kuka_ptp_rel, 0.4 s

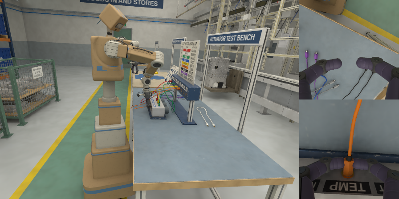R joints 83 7 -125 102 -57 -21 103, 315 -136 38, 11 -2 -99, 17 99 0, 8, tips 0 -13 130, 0 12 129. L joints 114 61 -111 128 -83 9 82, 302 361 240, 0 -1 -100, -29 96 -1, 22, tips 0 19 130, 0 -19 131. Torso joints 595. Base. Camera -83 -1385 550, 30 90 -32, 95 -29 5

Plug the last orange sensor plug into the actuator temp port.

R: PTP_REL {A1 0.00, A2 0.02, A3 0.00, A4 -0.07, A5 0.03, A6 0.05, A7 -0.08}
R: GRIP(18.4)
R: SET_thumb({thumb_x 0.0, thumb_y -19.8, thumb_z 9.2})
R: SET_index({index_x 0.0, index_y 25.0, index_z 11.1})
L: PTP_REL {A1 -0.03, A2 -0.07, A3 -0.01, A4 -0.09, A5 0.01, A6 0.01, A7 -0.03}
